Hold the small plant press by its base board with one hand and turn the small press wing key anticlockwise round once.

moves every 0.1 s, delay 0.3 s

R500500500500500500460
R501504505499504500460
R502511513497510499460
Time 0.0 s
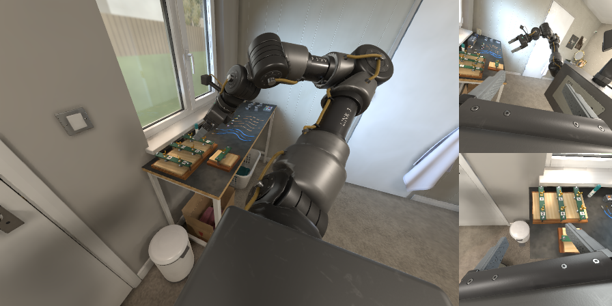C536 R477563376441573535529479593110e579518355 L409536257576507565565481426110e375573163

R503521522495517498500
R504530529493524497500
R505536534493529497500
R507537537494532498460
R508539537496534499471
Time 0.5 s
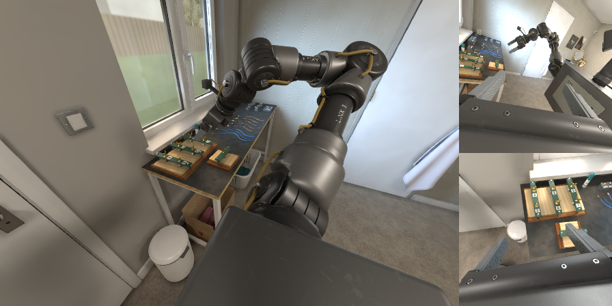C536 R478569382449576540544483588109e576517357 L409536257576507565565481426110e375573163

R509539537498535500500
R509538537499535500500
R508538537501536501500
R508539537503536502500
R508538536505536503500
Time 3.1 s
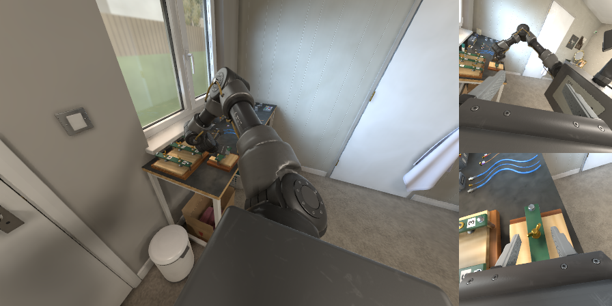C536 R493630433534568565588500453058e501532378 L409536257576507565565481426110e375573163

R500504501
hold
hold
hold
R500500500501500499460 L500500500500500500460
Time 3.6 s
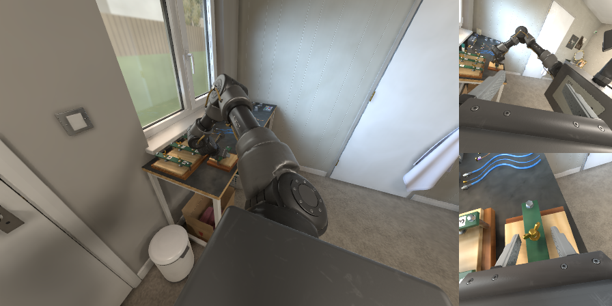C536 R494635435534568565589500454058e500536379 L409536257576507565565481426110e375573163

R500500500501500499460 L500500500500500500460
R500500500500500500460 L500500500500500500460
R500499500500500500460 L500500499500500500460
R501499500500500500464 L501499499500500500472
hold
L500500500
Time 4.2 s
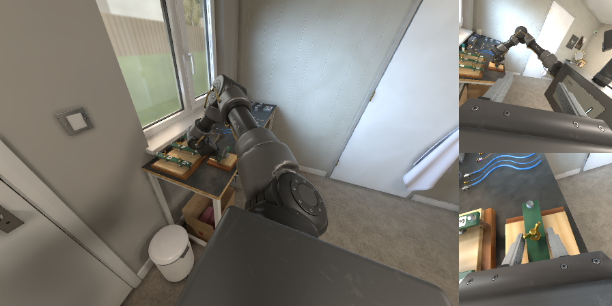C536 R493635435534568565589500454035e500536379 L409537257576507565565481426076e375573163

R500499500
hold
hold
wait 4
R500498499 L501503502499499499500
R500496499 L501508506497498497500
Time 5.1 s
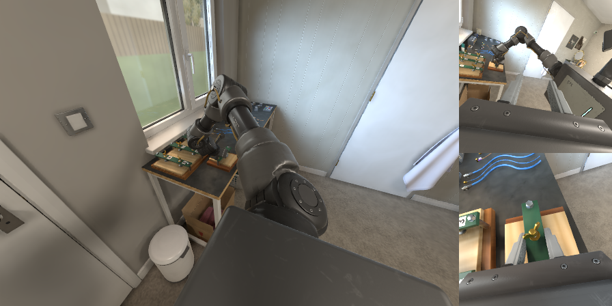C536 R493635435534568565589500454034e500536379 L409536257576507565565481426048e375573163

R500492499 L502516512494497494500
R500487499 L503522516492497492500
R500479499 L504526520490496490500
R499471498501499500500 L504528521490495489500
R495460494501497500500 L505530521490494488500
R489452489501495500500 L505530521489494488500
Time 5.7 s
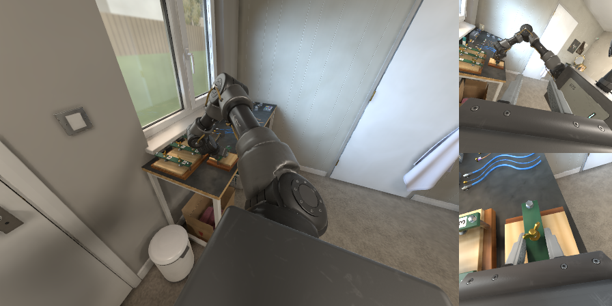C536 R494634434534568564589500454034e501535378 L410542261574507567566471430048e376577164

R480451481501491500500 L505529522490495488500
R471455473501485499500 L504529522490495488500
R463462466501481499500 L504530523490495488500
R458468462501478500500 L504529523490495488500
R456476459501477500500 L505529523490495488500
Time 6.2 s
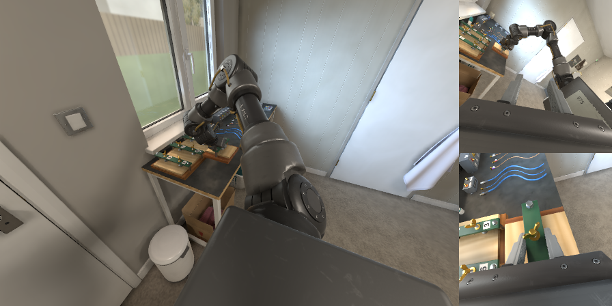C536 R490617431529569566592500460034e506522375 L412557273569505572563446444048e378589170

R456483457501476500500 L505528523490495488500
R456490455501475500500e490493493 L506529524491495487500
R455495454500475500500e491502498 L505529524491494487500
R457499454500475500500 L505528524491494487500
R457502452500474500500 L506528525491495487500
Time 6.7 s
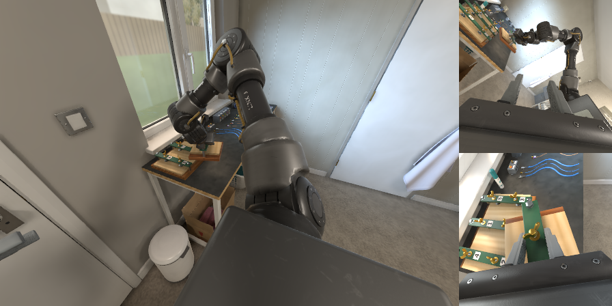C536 R470604414504568573600499496034e505509369 L414571286564504577553425460048e383599178

R459501451501475500500e485507500 L507527525492495486500
R460498450501475500500 L507526525492495486500
R462494452500475501500 L507526526492495486500
R463489451500475501500 L508524527492495487500
R466484451500475501500 L509522528492495487500
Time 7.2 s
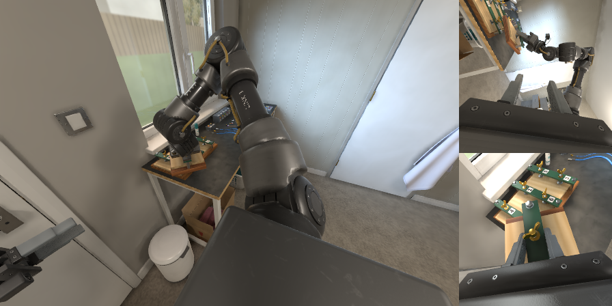C536 R449605391473569568592499538034e500510368 L417586299558502582536410476048e390609186

R466478449500475501500 L511522529492496486500
R470476454500477501500 L510518527493496487500
R475476460500480501500 L510513525494496489500
R482479469500484501500e507499501 L509507519495497491500
R487482476500489501500e504500501 L508503514497498493500
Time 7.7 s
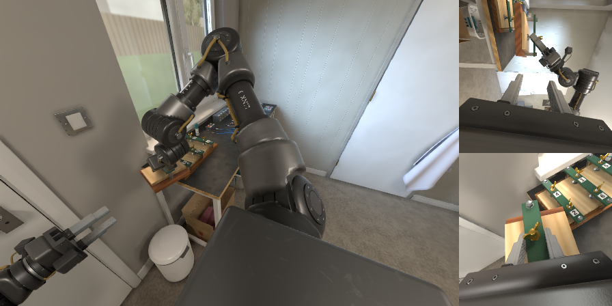C536 R431600368448569550568499573034e498509367 L421598313552501586515401492048e398617196

R493488485500493501500e503500500 L505501508498498496500
R496492492e501499499
Re501499499 L501499500
hold
hold
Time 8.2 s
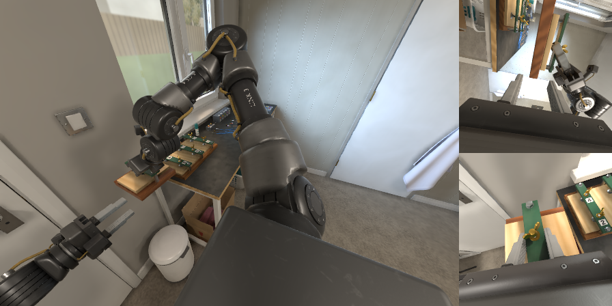C536 R422593354437569535548499588034e500508366 L425602323548500588500400500048e404620203

R502496499501500501500
hold
L501498497
hold
hold
hold
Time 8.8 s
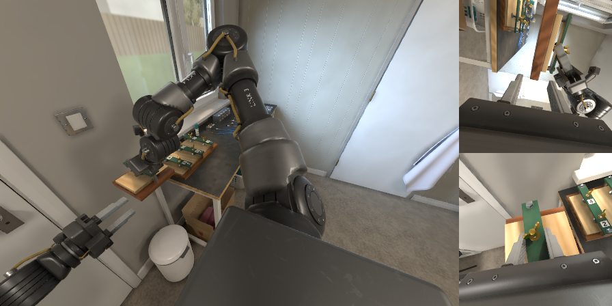C536 R422593354437569535547499588034e500508367 L425602323548500588500400500048e404621204

L504500505
L508500511500500499500
L512500518500500498500
R501496499 L514500521500500498500
L514499522
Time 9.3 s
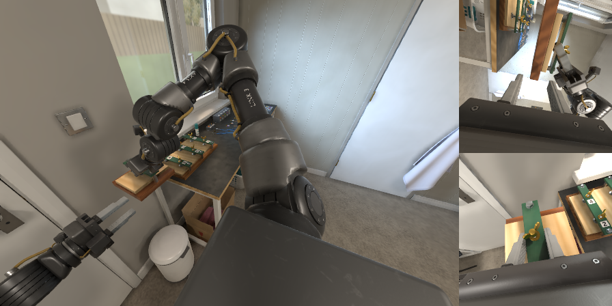C536 R422593354437569535547499588034e500508367 L426602324548500588500400500048e404621204

L513498521500500499500
L512499519
L510499517
L508499512
L506498508
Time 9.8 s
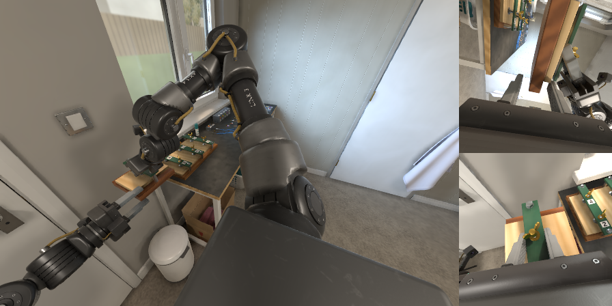C536 R422593354436569535547499588034e500508366 L432602335548499588497400500048e408619213

L503499504
hold
hold
L501499498
hold
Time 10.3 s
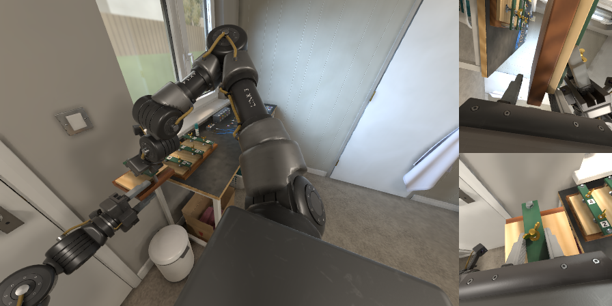C536 R422593354436569535547499588034e500508366 L435602340548499588497400501048e411617219

L501499499500500499460
L501499499500500499460
L501499499500500500460
L501499498500500500461
hold
R501496498501500502500
L500499499
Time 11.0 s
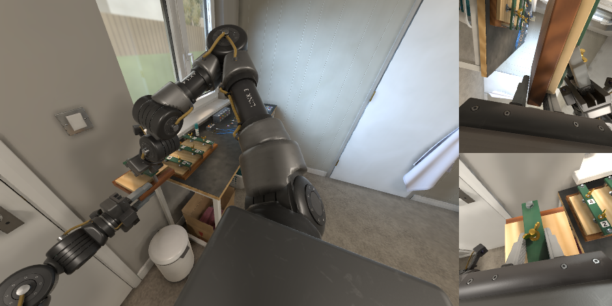C536 R422593354437569535547499588034e500508366 L435602340548499588496400501020e411618219

hold
hold
R501499499500500501524
hold
hold
hold
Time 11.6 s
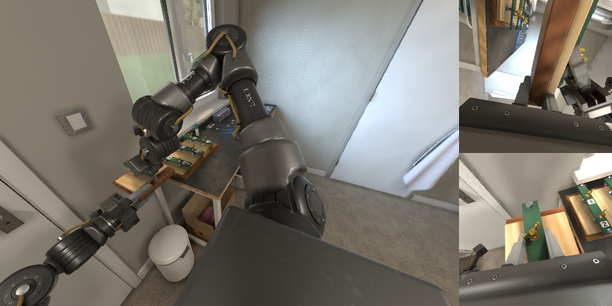C536 R422593354436569535547499588034e500508366 L435602340548499588497400501020e411617219

L501492499505500502500
hold
R501499499498500496500
R500498499494500489500
R500497499491500482500
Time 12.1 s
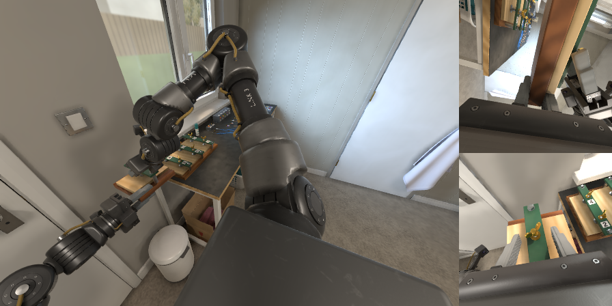C536 R422593354436568535547500588058e500508367 L435603340548501588495400504020e411617219

R501496498488500477500
R502495498487500474500e489495493
R502493497486500474500e481499492
R503494498486500474500e474501490
R502493498487500475500e468503488
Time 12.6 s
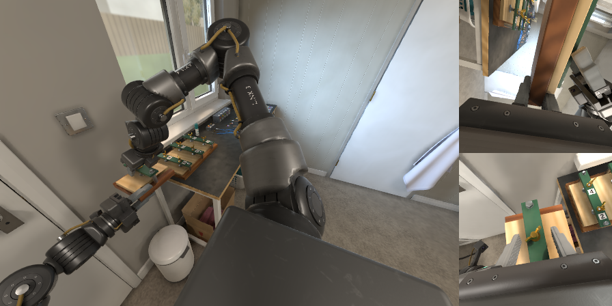C536 R421592354452584526547499588058e500505364 L435603340548501588495400503020e411617219

R502493497489500479500e466508490
R501494496491500483500e467519497
R502496497494500488500e475523502
Re486516503
hold
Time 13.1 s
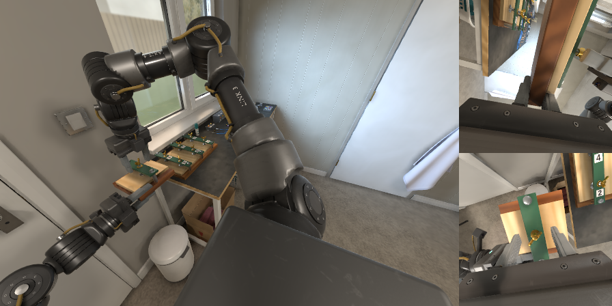C536 R422589354492600505547499588058e488506360 L435603340548500588495400503020e411617219

hold
hold
L501496498
hold
R501499499
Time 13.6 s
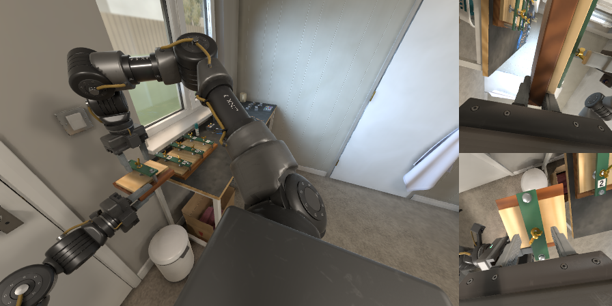C536 R422588353502600499547499588058e481512360 L435603340548500588495400503020e411617219

R501498498
hold
hold
hold
hold
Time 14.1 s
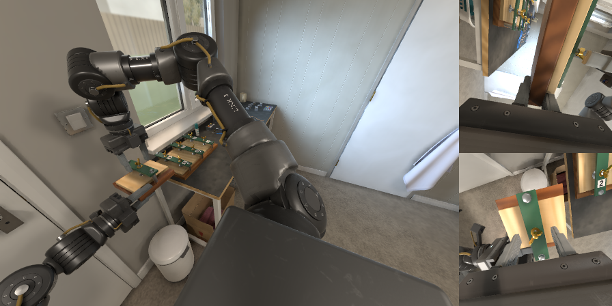C536 R422588353502600500547499588058e482512360 L435603340548500588495400503020e411617219

R501501499500512500488 L501498499504500502500
R502502498500525500500e503497499 L501499499504500503500
R502504498501535501500e504494499 L501501499504500504500
R502503498501540501500e505493498 L501501499504500504500
R502504498501542501500e504496500 L501502498505500504500
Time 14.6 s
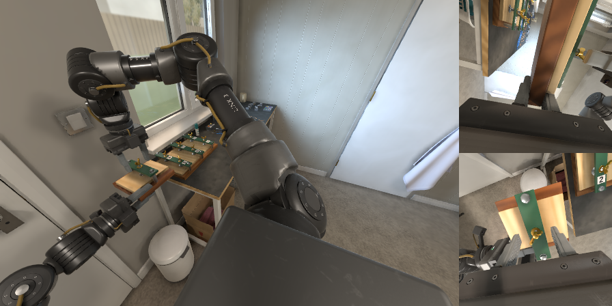C536 R422588353502600499555499583058e481512361 L435603340548500588496400503020e411617219

R503504498501541501500e504497500 L501502499505500504500
R502503499501536501500e504496500 L500501499505500504500
R502502499500528501500 L501500499
R501501499500516500500e502497499
R501500498500507500500
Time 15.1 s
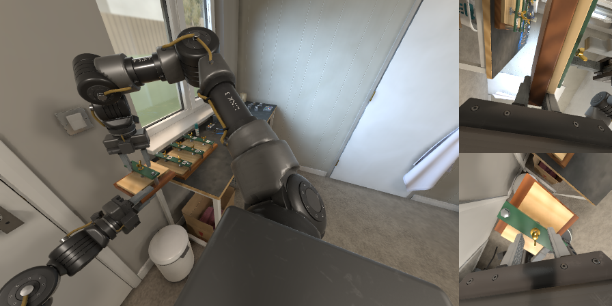C536 R423591353501600500595499531046e483510360 L435606340548500588500400500020e411618218

hold
hold
hold
hold
hold
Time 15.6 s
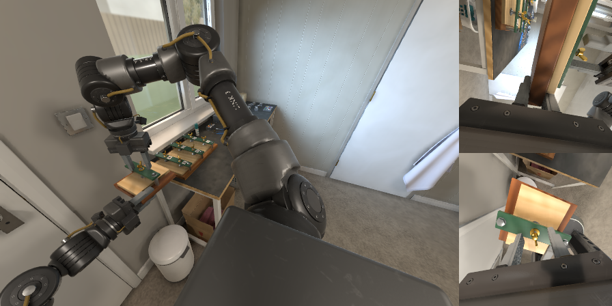C536 R423591353500600500599500510046e484509360 L435607340548500588501400500020e411618218

hold
hold
R501498499500500500460
R502498499500500500460
R501499498500500500460
R501499498500500500471
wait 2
R501499499500492500500
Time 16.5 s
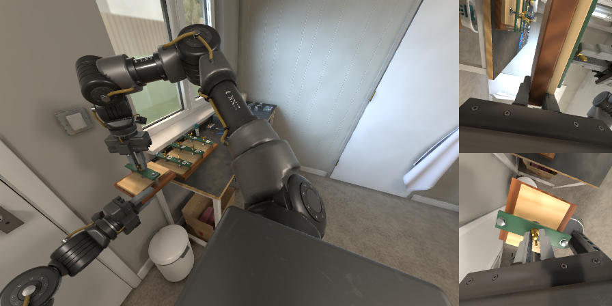C536 R423591353500600500599500510012e484509360 L435607340548500588501400500020e411618218

R501499499500477500500e501500500
R501499499500463500500
R501499498500452500500e500501500
R501499498500448500500e501501501
R501499498500445500500e501502502
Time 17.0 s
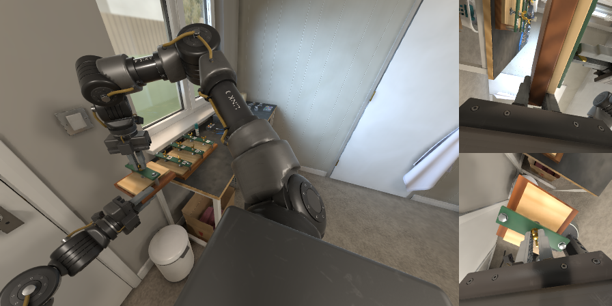C536 R423591353500600500595500530012e484508360 L435606340548501588501400500020e411618218

R501499499500445500500e501500501
R501499498499445500500e501500501
R501499498499445500500e501500501
R501499498499445500500e501501501
R501499498499445500500e501501501
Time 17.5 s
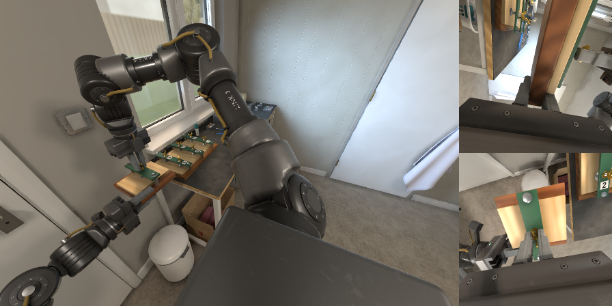C536 R424591353500600500535499594012e484508359 L435606340548500588501400500020e411618218

R501499498499444500500e501501501
R501499497499444500500e501500500
R501500497499445500500e500500500 L501496500503500502500
R501500497499445500500e500500500
R501499497499447500500e500501501
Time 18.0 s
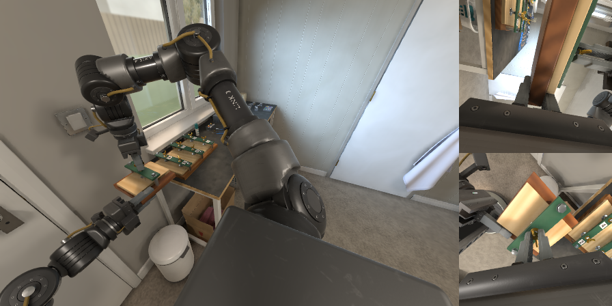C536 R424591353500600501444500583012e484508360 L435606340548500588501400500020e411618218

R501500497499451499500
R501500497499458499500e499501500
R501500496499471499500
R502500496499486500500
R502500497
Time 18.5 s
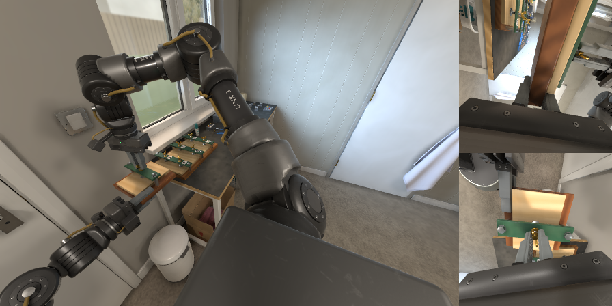C536 R423591353500600500400500508012e484508359 L435607340548500588501400499020e411618218

hold
hold
R501500497500500499534
hold
hold
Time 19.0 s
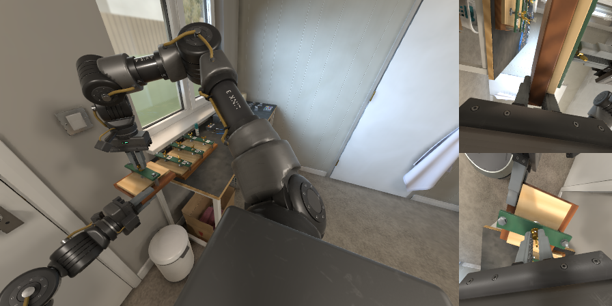C536 R423591353499600500401499489012e485508360 L435606340548500588502400499020e411618218

hold
hold
hold
R501499498500508500500
R501499498500522500500
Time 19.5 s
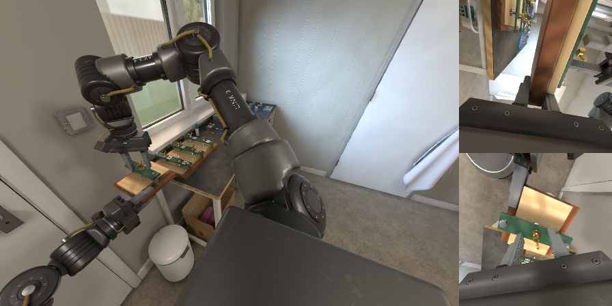C536 R424591353500600500401500489046e484508359 L435606340548501588502400500020e411618218

R501499499500537500500
R501499499500548500500
R501499499500553500500e501500501
R501499499501555500500
R501498499501555500500
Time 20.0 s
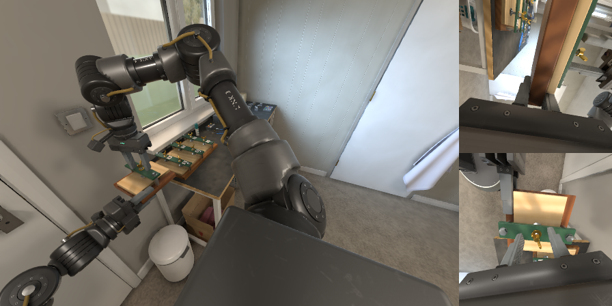C536 R424591353501600500403501524046e484509360 L435606340548501588502400500020e411618218

R500498498501555500500
R500499499500555500500e501498499
R500499499500555500500
R501499498500555500500
R501499498501555500500e501501501
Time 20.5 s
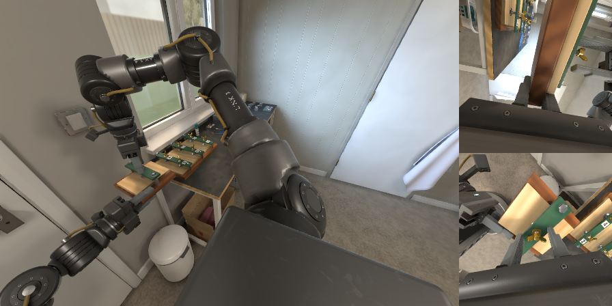C536 R424591353501600500463500593046e484510360 L435606340548501588502400500020e411618218

R501499499501555500500e501498499
R501499499501555500500
R501499499500554500500e501498499
R501499499500553500500
R501498499500549500500
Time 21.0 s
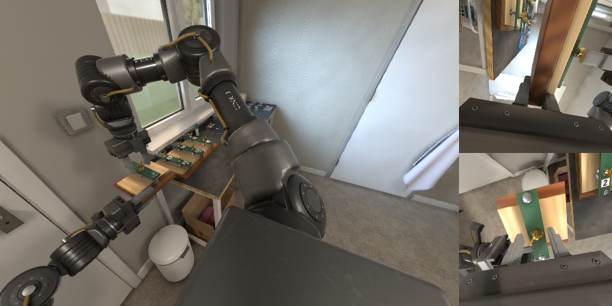C536 R424591353500600500554500584046e484509360 L435606340548501588502400500020e411618218

R501499498500542500500
R501499499500529500500
R500499499501514500500
R500499498501504500500
R501499498
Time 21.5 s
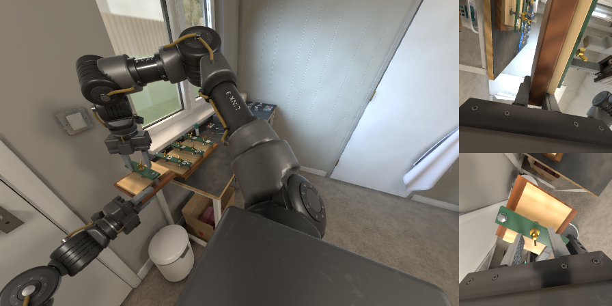C536 R424591353500600499598500518046e484509360 L435606340548501588502400500020e411618218

hold
R501499499500500500460
R501499499500500500460
R501499499500500500460
R501499498500500500460
R501499498500500500470
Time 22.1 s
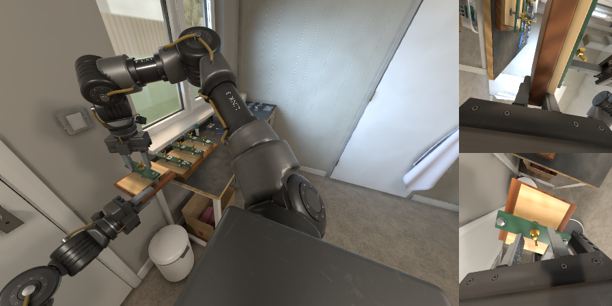C536 R424591353500600500599500511046e484510360 L435606340548501588502400500020e411618218

hold
R501499499
hold
R501499499500497500500
R501499499500485500500
R501499498500470500500
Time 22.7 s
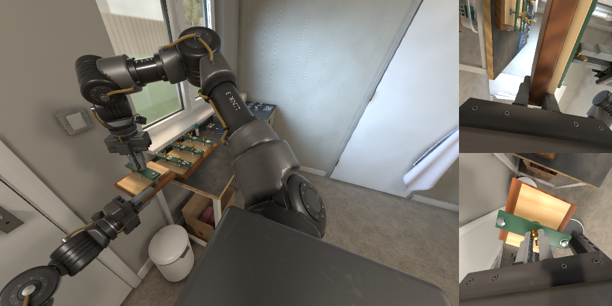C536 R424591353500600500599500511012e484510360 L435606340548501588502400500020e411618218

R501499498500456500500e500497498
R501499498500448500500e500499499
R501499498500445500500e500500500
R501499499500444500500e500500500
R501499498499443500500e500500501
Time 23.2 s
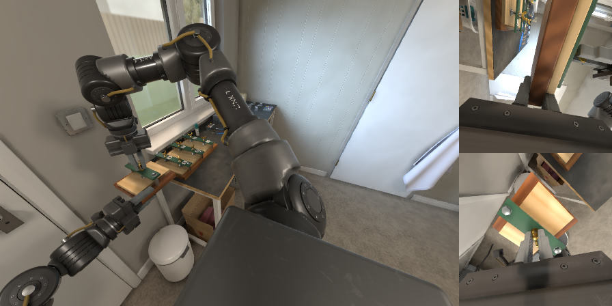C536 R424591353500600500585500553012e484508360 L435606340548501588502400500020e411618218

R501499498499443500500e500501501
R500499498499443500500e501501501
R500499498499444500500e501501501
R501499498499444500500e501500501
R501499497499444500500e501500501
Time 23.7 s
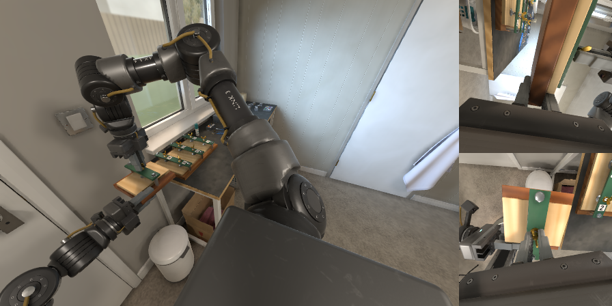C536 R424591353500600500505500600012e484508360 L435607340547501588502400500020e411618218

R501499497499443500500e501501501
R501499497499444500500e500501500 L501496500
R501500497499445500500e500501500
R501500497499447500500e500500500
R501500496499454499500e499501500
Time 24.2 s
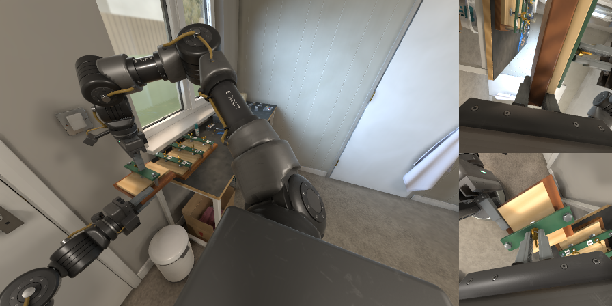C536 R423591353500600501421500561012e484508360 L435607340547500588501400499020e411618218

R502499496499463499500e499501500
R502500496499478499500
hold
hold
hold
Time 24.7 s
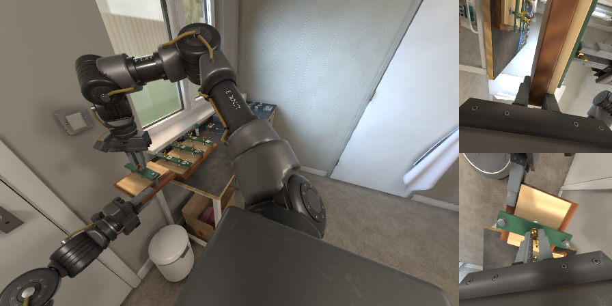C536 R423591353500600500401500488012e484508360 L435606340548500588502400499020e411618218

R501500497500500500540
R501500497500500500540
R501500497500500500540
R501499498499500499528
hold
hold
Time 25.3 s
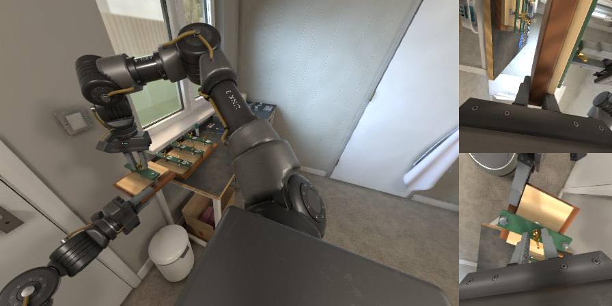C536 R423591353500600500401500484030e484508360 L435606340547501588502400500020e411618218

R501499499500508500500
R501499499500521500500
R501499499501535501500
R501499499501544500500
R501499499500549500500e501499500
